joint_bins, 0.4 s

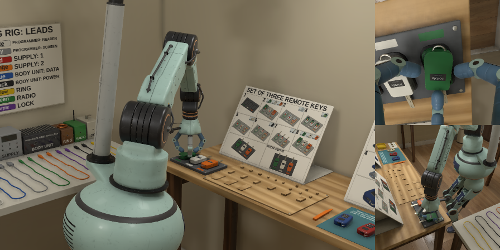R joints -53 55 75 -8 46 -8, 344 498 20, 0 1 -100, 39 92 1, 45, tips 0 -32 133, 27 17 133, -23 14 131. Torso joints 287. Base. Camera -509 -1327 770, 40 87 -30, 91 -41 2

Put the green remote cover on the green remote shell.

127 127 129 128 128 129 81 128 128 128 128 128 128 128 128 128 128 128 128 128
